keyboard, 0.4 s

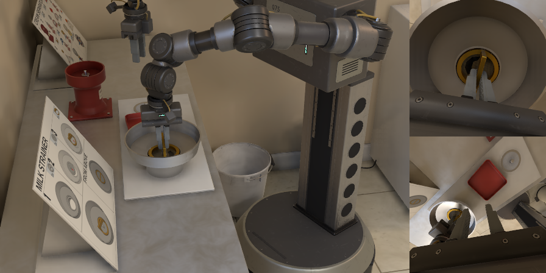R -210 721 1627, 0 100 0, 31 0 95, 32. L -140 916 1449, 0 100 0, -99 0 -15, 8. Base. Camera 1006, -1 53 85, 100 2 0

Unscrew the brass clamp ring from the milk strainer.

L> f5 q11 x8
